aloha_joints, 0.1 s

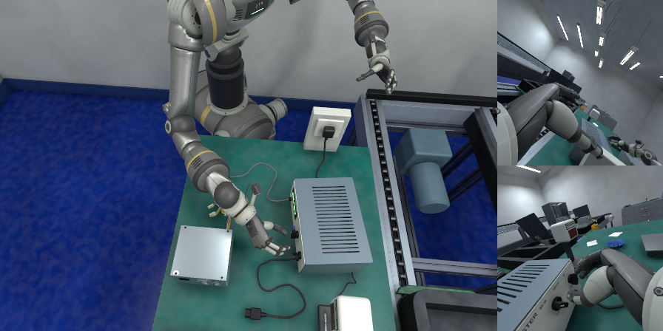R joints 38 29 2 82 -128 33 -140, 752 -343 110, 57 64 -52, 78 -62 10, 30, tips 13 19 104, 20 61 105, 6 60 105, -8 34 52, -18 34 48. L joints 38 68 -39 111 20 24 113, 586 177 257, 8 -99 -7, -94 -5 -32, 81, tips 13 10 103, 18 -89 104, 3 -89 105, -11 -90 102, -24 -88 86. Torso joints 180. Camera 896 -601 938, -40 35 -85, 64 77 1
[0.663, 1.181, -0.674, 1.943, 0.357, 0.425, 1.977, 1.00, 0.013, 0.010, 0.103, 0.018, -0.089, 0.104, 0.003, -0.089, 0.105, -0.011, -0.090, 0.102, -0.024, -0.088, 0.086, 0.656, 0.506, 0.031, 1.431, -2.239, 0.577, -2.447, 0.37, 0.013, 0.019, 0.104, 0.020, 0.061, 0.105, 0.006, 0.060, 0.105, -0.008, 0.034, 0.052, -0.018, 0.034, 0.048, 0.180]

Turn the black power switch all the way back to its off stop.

[0.663, 1.181, -0.674, 1.943, 0.357, 0.426, 1.977, 1.00, 0.013, 0.010, 0.103, 0.018, -0.089, 0.104, 0.003, -0.089, 0.105, -0.011, -0.090, 0.102, -0.024, -0.088, 0.086, 0.727, 0.529, 0.020, 1.339, -2.137, 0.663, -2.410, 0.38, 0.013, 0.018, 0.104, 0.020, 0.061, 0.105, 0.006, 0.061, 0.105, -0.008, 0.034, 0.054, -0.018, 0.034, 0.048, 0.180]
